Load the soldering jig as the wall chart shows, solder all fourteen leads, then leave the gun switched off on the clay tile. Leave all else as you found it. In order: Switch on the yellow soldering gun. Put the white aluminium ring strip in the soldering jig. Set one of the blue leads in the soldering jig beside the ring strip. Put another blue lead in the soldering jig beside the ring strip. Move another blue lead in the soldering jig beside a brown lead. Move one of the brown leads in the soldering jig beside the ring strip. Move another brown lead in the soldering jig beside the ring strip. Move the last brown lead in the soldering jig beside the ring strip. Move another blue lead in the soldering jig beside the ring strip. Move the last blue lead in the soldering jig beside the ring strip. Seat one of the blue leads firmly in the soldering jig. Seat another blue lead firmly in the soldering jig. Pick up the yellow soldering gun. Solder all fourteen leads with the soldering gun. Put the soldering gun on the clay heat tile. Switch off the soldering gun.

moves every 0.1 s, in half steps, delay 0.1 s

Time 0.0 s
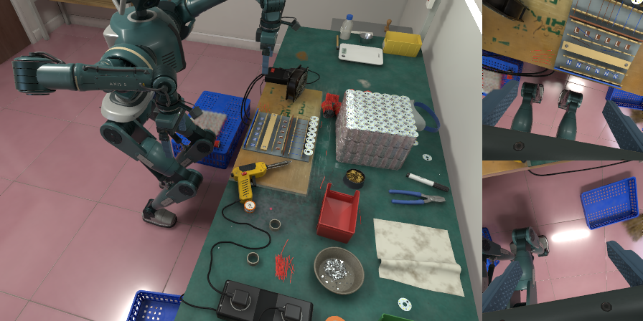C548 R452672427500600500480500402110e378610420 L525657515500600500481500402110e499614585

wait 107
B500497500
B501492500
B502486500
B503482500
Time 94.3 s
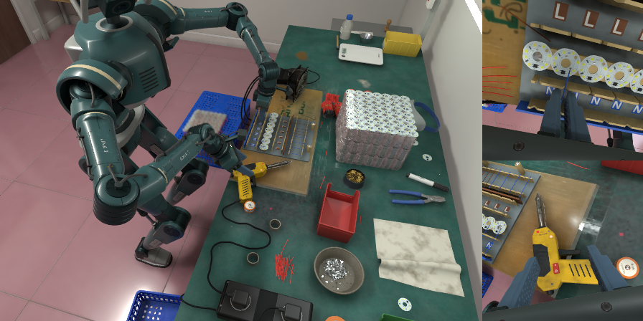C548 R507696423560578519530500405063e437638350 L523713506494600502475501403007e495638570

L500498500
L498488499500498500500
L499478497500490500500
L499478493501472498500e503484499
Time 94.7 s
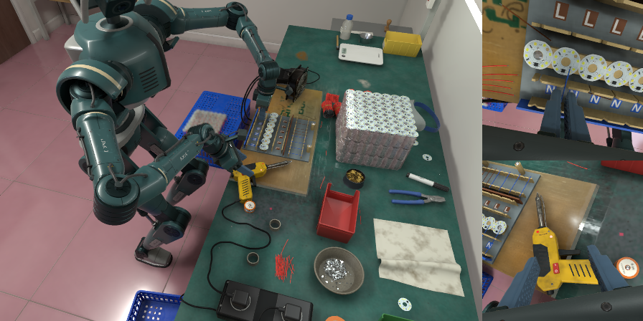C548 R507696423560578519530500405063e437638350 L523711506494600502476501403007e495638570

L498482488501452498497
L497490486501438496500
L495496485501432496500
L496498483501430498500
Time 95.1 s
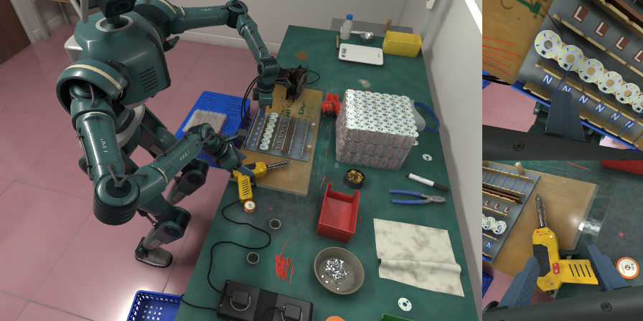C548 R507696423560578519530500405063e437638350 L522708504495600501506502400000e495636570

L496500483501430498500
L498502484501428496500
L498500484501428496500e503502493
L495502485501430498500e504500489
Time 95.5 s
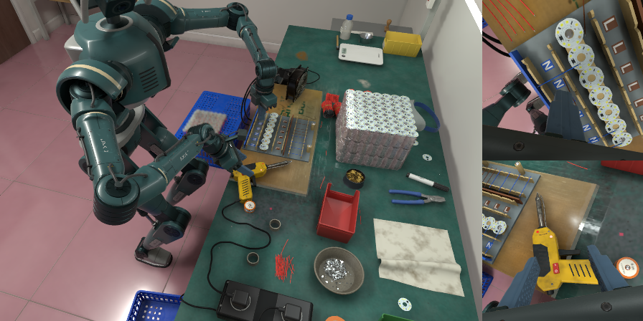C548 R507696423560578519530500405063e437638350 L522708500498600500560501420000e496638569

L495504485501430498500e504504489
L497508486501434496500e504508489
L499506487501442496500e504508489
L499506491501456498500e504504491
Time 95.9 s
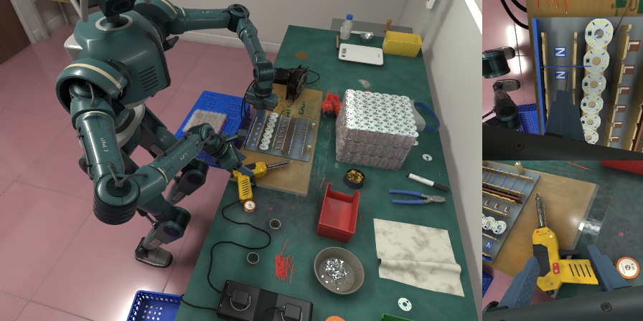C548 R507696423560578519530500405063e437638350 L521709497500600500591500458000e496639567

L498504495500472500500
L499502497500486500500
hold
hold
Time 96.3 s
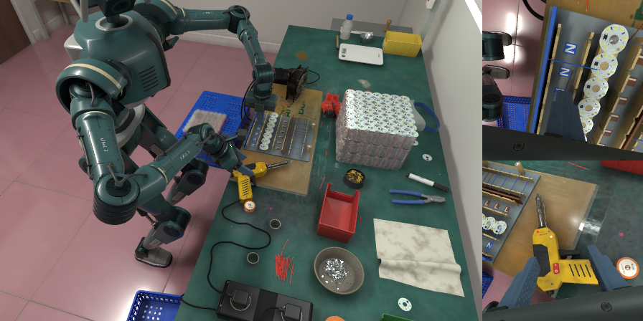C548 R507696423560578519530500405063e437638350 L521710496501600500597499475000e497639565

hold
hold
hold
L500504500
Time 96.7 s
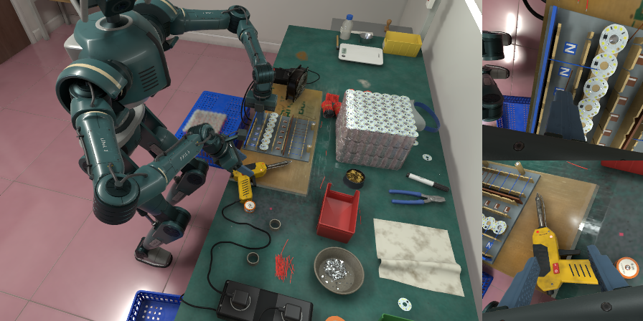C548 R507696423560578519530500405063e437638350 L521710496501600500597499475000e497639565

L500508500
L500518500
L500524500
L503522499
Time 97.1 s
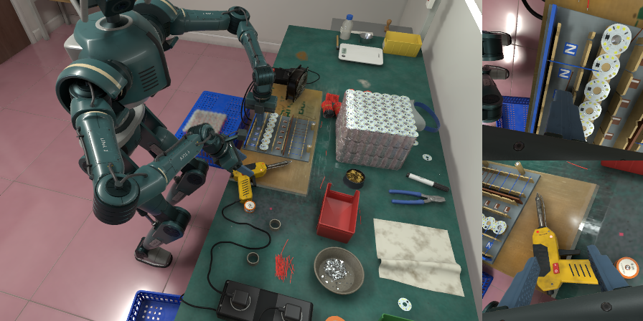C548 R507696423560578519530500405063e437638350 L521713496501600501597500475000e497640565

L504516500
L503510499
L500508500
hold
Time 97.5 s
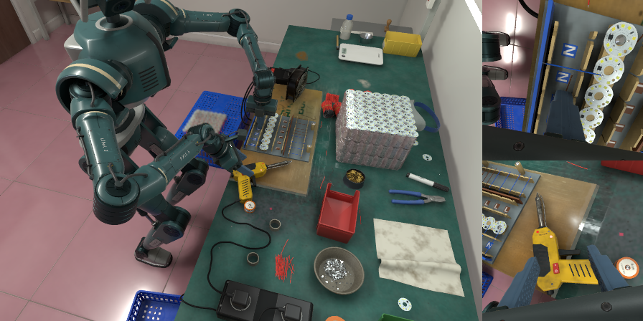C548 R507696423560578519530500405063e437638350 L521716496501600501597500475000e497642564

hold
L495504502
L488502504
L483502504
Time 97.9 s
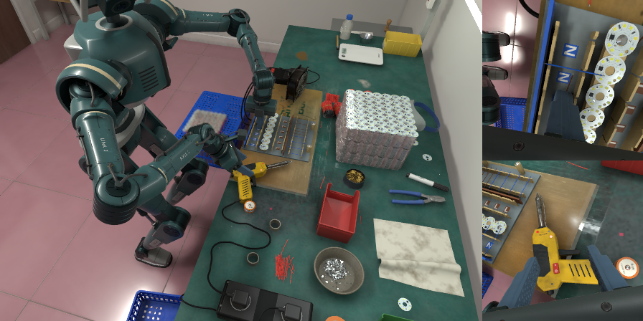C548 R507696423560578519530500405063e437638350 L521716496501600500597499475000e497642564

L486504503
L492502503
hold
L500496500
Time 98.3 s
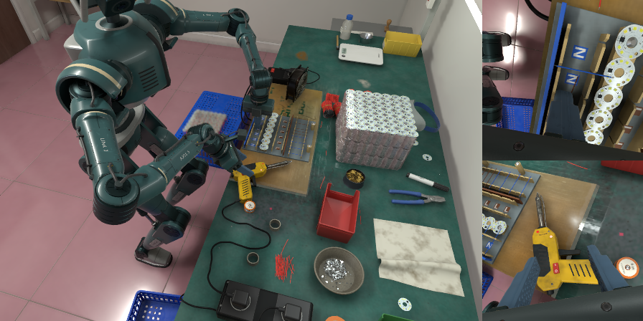C548 R507696423560578519530500405063e437638350 L518716497501600500597499475000e496642566

L503490499
L503482499
L502478501
L505478504500506500500
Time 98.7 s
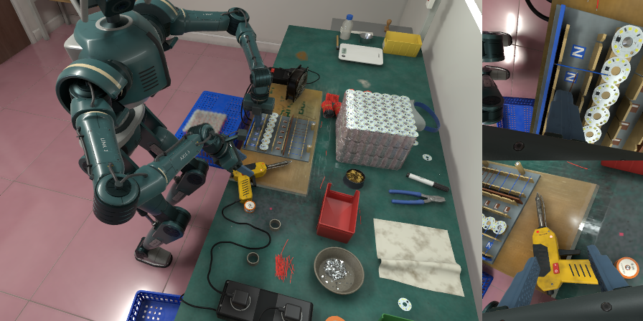C548 R507696423560578519530500405063e437638350 L519714497501600501597499475000e496642566

L509478506500512500500
L509486506500512500500
L507496505500508500508
L503502503502504501500
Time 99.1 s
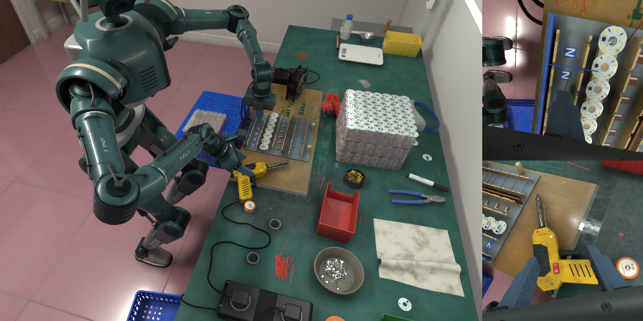C548 R507696423560578519530500405063e437638350 L520710498501600500595499468000e496640567

hold
hold
hold
hold
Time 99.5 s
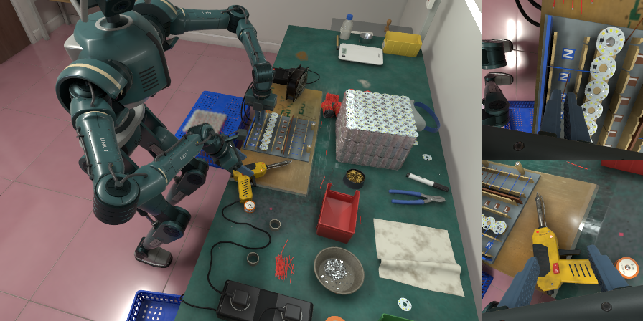C548 R507696423560578519530500405063e437638350 L520710498500600501595500467006e496640567

hold
hold
L501498498500508500500
L499496497500518500500
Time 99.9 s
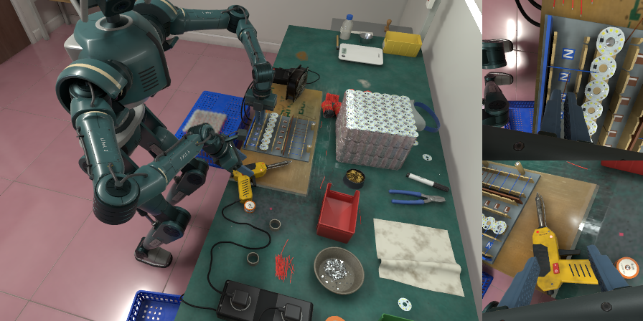C548 R507696423560578519530500405063e437638350 L520710498501600501594500467006e496640567

L499496497500536500500e503490499
L499498497500552500500
L499498497500562500500
L499498497500568500500
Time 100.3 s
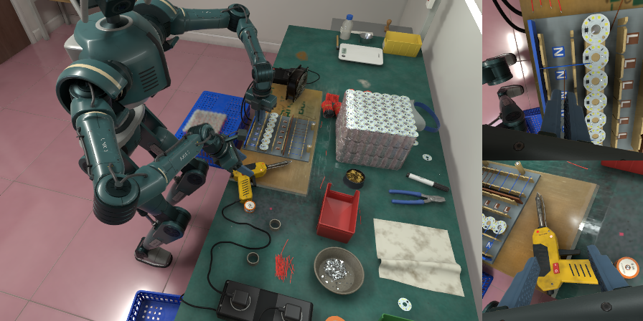C548 R507696423560578519530500405063e437638350 L520709497501600501581500441006e497638566

L499500497500570500500
L500500496500570500500e503488497
L500500496500570500500
L500500496500570500500
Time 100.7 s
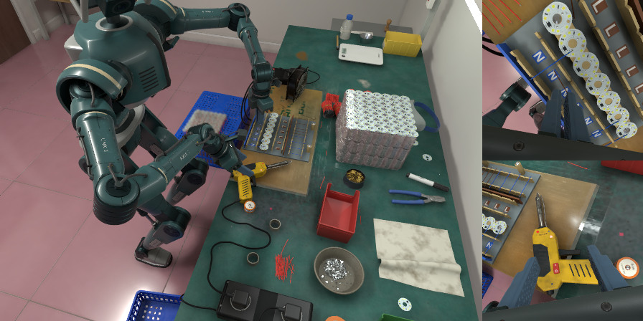C548 R507696423560578519530500405063e437638350 L520709497501600501547500412006e497637566

L497502497500570500500
L499500497500570500500
L499500497500570500500
L499500497500570500500e503494493
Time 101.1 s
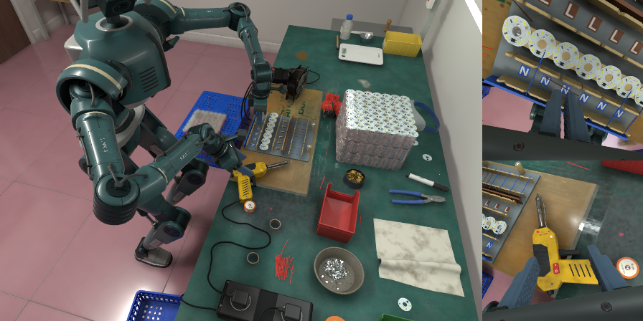C548 R507696423560578519530500405063e437638350 L520709496501600500498501400006e497637565

L499500497500570500500
L500500496500572500500
L500500496500572500500
L500500496500570500500e503490497
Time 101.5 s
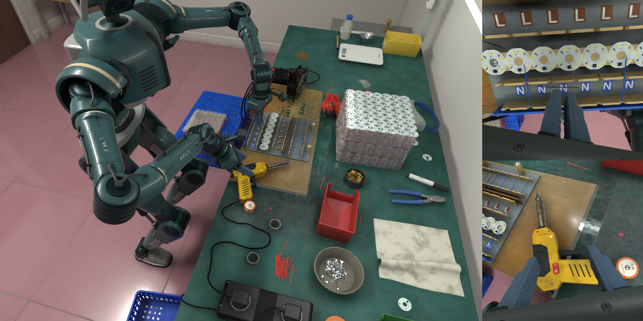C548 R507696423560578519530500405063e437638350 L519709495501600500443501418006e498636565

L500500496500570500500
L499500497502570501500
L499500497500570500500
L499502497500570500500
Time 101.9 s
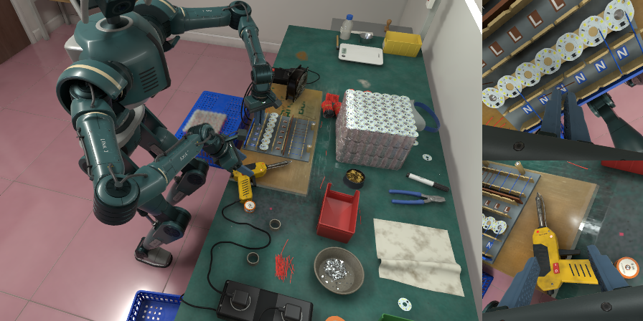C548 R507696423560578519530500405063e437638350 L519709494501600500410501457006e498635564

L500502496500570500500
L500502496500570500500e504494491
L499502497500566500500
L501502498500558500500
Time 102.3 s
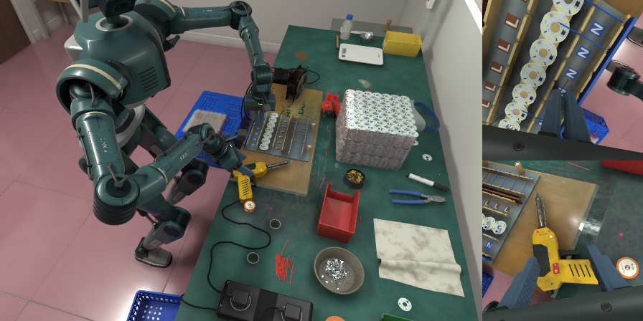C548 R507696423560578519530500405063e437638350 L519710494500600500400500506006e499634563

L501502498500544500500
L501500498500528500500
L500500500500512500500
L500500500500504500500
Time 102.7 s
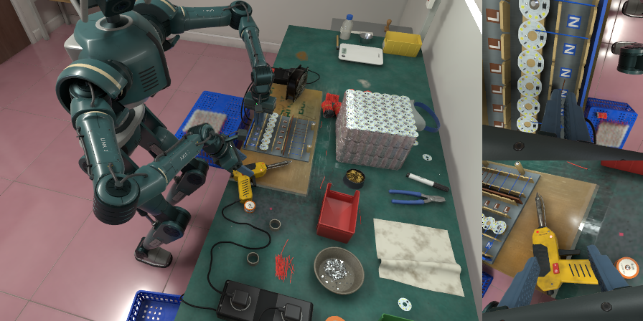C548 R507696423560578519530500405063e437638350 L519710493500600500406500534006e499634562

hold
hold
hold
hold
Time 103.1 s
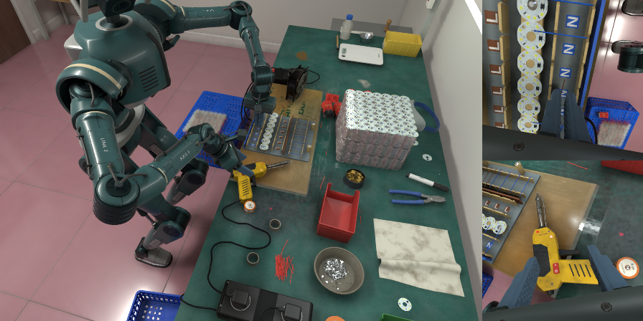C548 R507696423560578519530500405063e437638350 L519710493500600500406500535006e499634562

L499504502
L501508503
L501516503
L500520500
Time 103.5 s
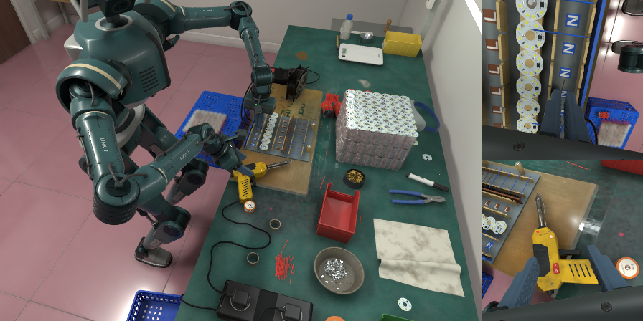C548 R507696423560578519530500405063e437638350 L519711494500600500406500535006e499634562

L500522500
L503520499
L503516499
L500512500
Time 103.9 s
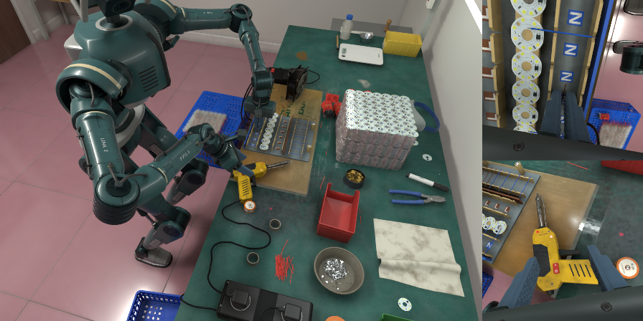C548 R507696423560578519530500405063e437638350 L520715493500600500406500535006e499637562

L500506500
hold
L500504500500500500497
hold
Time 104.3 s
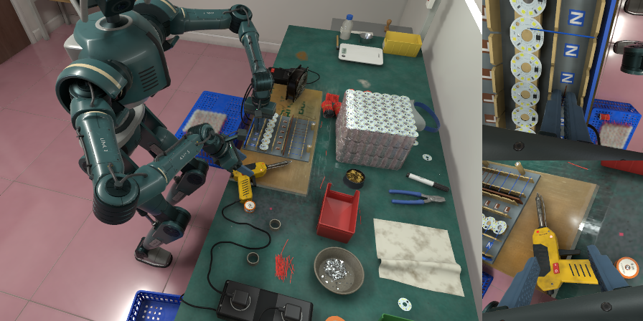C548 R507696423560578519530500405063e437638350 L520716493500600500406500535006e499637561

hold
hold
hold
L499500502
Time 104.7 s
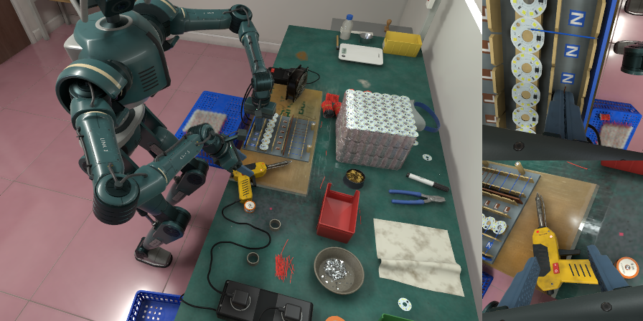C548 R507696423560578519530500405063e437638350 L520716493501600500406501535000e499637561

L499496502
L500486500e501484503
L500478500
L500476500
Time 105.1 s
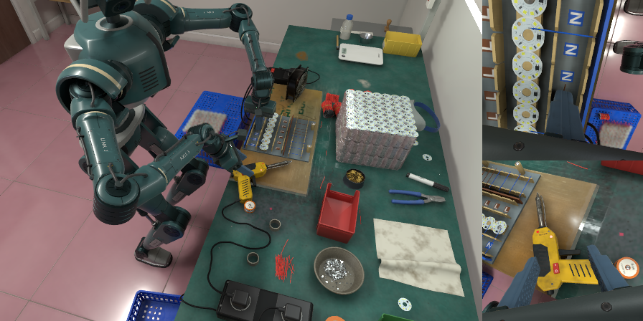C548 R507696423560578519530500405063e437638350 L520714493501600500406500535000e499636561

L500484500
hold
hold
hold
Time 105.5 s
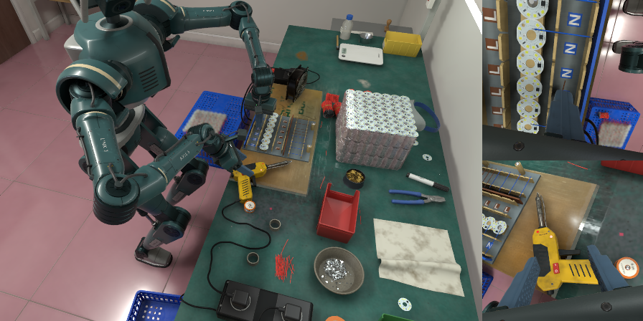C548 R507696423560578519530500405063e437638350 L520712493500600500406500535000e499634562

hold
hold
L499494502
L497488503500502500508
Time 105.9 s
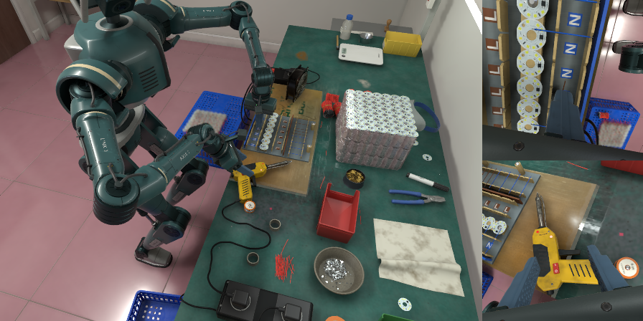C548 R507696423560578519530500405063e437638350 L520712493500600500406500535000e499634562

L499490502
hold
L500500500
hold
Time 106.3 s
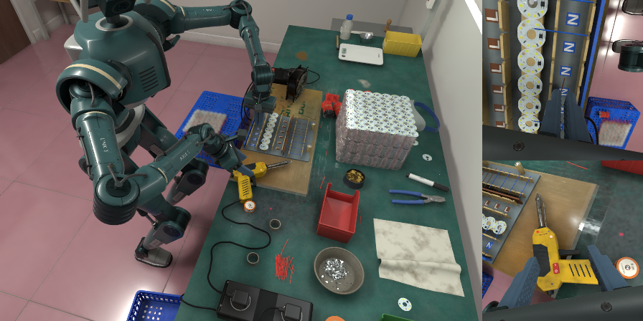C548 R507696423560578519530500405063e437638350 L519710494501600500406500535006e499633562

hold
hold
hold
hold
